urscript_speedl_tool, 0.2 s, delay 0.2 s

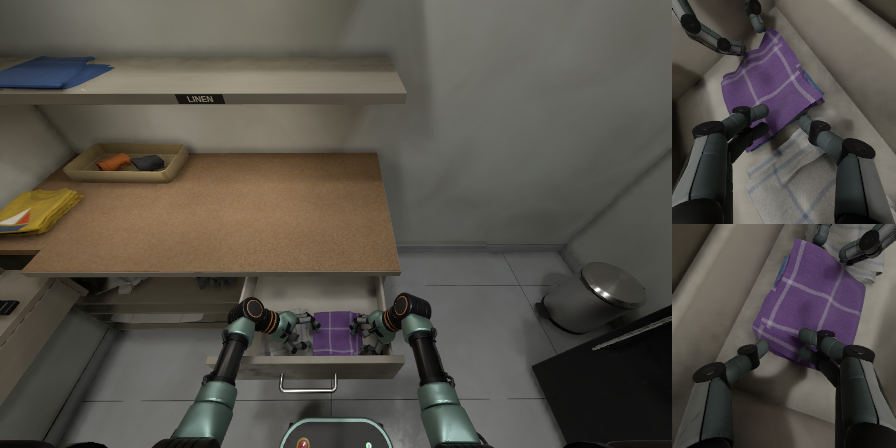R 75 820 259, -50 87 -3, -44 -22 87, 32, tips 0 -25 146, 12 24 146, -12 24 146. L -77 821 268, 66 75 2, -46 42 -78, 33, tips 0 25 145, 12 -24 146, -12 -24 146. Base. Head 0 48. Camera 1465, 0 74 67, 100 0 0

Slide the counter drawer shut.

speedl(in_tool([-0.022, -0.009, -0.017, 0.11, -0.11, 0.16]), a=5) # right
rq_move(190) # right
set_thumb([0.000, 0.000, 0.000]) # right
set_index([0.000, 0.000, 0.000]) # right
set_middle([0.000, 0.000, 0.000]) # right
speedl(in_tool([-0.016, 0.006, -0.020, -0.03, -0.07, -0.03]), a=5) # left
rq_move(189) # left
set_thumb([0.000, 0.000, 0.000]) # left
set_index([0.000, 0.000, 0.000]) # left
set_middle([0.000, 0.000, 0.000]) # left
set_base([0.000, 0.000, 0.00])
set_head([0.00, 0.00])
